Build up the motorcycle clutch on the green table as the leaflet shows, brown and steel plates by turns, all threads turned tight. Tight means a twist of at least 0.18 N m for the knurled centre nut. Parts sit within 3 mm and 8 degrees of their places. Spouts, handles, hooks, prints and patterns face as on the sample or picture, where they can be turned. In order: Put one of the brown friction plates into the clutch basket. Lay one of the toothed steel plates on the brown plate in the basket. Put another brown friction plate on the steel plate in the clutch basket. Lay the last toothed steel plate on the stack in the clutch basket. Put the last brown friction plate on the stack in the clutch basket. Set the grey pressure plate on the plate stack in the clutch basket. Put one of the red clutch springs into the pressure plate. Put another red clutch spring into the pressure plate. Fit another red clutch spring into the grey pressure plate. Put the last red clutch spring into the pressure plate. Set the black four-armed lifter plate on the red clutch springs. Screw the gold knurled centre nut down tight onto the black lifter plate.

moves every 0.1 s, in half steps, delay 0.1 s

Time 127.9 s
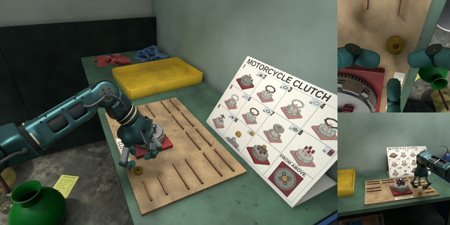C533 R477620366500600500401500488036t500473636i523513636m477513636e413565317

R500514497500500500500
hold
hold
hold
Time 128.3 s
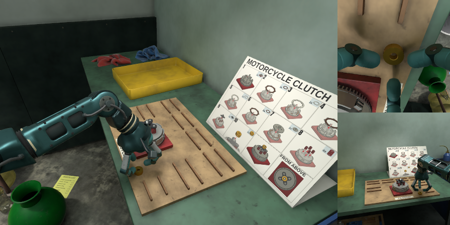C533 R477623365500600500401500487036t500473636i523513636m477513636e413565317

R499510502500492500500
R500522503500486500500
R500532500498486499500
R500532500500490500500
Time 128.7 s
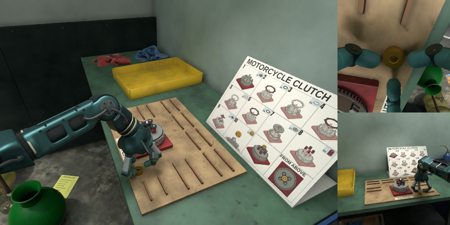C533 R477627366500600500402500480036t500473636i523513636m477513636e412566316

R500526500500494500500
R500516500
R500508500
hold
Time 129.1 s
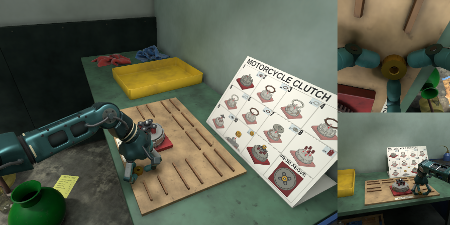C533 R477631366500600500403500477036t500473636i523513636m477513636e412566316

hold
Rt500504500i498499500m502499500
Rt500506500i493496500m507496500
Ri491495500m506497500
Rt500503500i496498500
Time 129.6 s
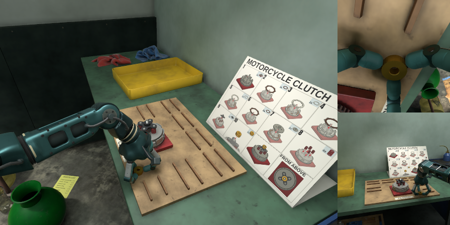C533 R477631366500600500403500478026t500478636i518511637m482510636e412566316

Rt500498500i500500499m501500500
R500502500t500500499i498499498m503498498
Rt500503497i494497496m505497496
Rt500504498i493496496m507496496
R500498500i494497497m505497497
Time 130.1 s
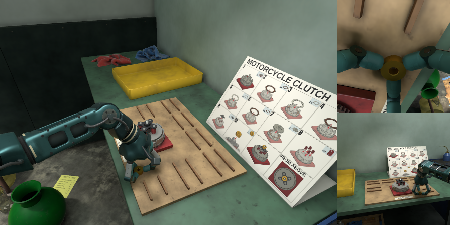C533 R477631366500600500403500478024t500478635i517510636m483510635e412566316

R500488500t500502499i496498498m503498498
R500474500500498500500
R502454507500492500500
R502434515500486500500
